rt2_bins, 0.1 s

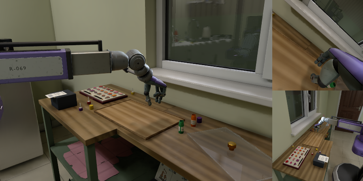R 745 -20 106, 0 0 -100, 98 21 0, 33, tips 15 24 122, 24 71 123, 7 71 123, -9 31 78, -18 32 70. Base. Camera 307 -787 429, 40 87 -29, 90 -43 -3

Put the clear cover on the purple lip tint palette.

0 134 110 128 127 128 126 164 128 128 128 128 128 128 128 128 128 128 128 128 128 128 128 128 128 128
